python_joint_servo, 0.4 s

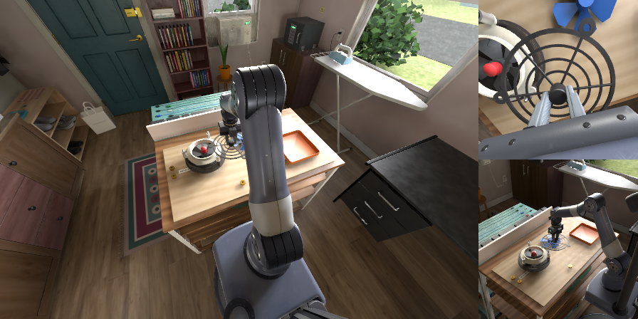R joints 6 42 77 1 61 -1, 560 -52 208, 0 1 -100, -10 -99 -1, 28. Torso joints 578. Base. Head -22 52. Camera 11 125 797, 57 -23 -79, -37 -93 0
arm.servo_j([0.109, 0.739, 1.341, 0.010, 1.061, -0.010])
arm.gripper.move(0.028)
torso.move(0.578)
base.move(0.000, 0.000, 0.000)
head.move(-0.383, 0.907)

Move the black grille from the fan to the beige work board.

arm.servo_j([0.293, 0.695, 1.479, 0.004, 0.970, -0.029])
arm.gripper.move(0.023)
head.move(-0.380, 0.904)
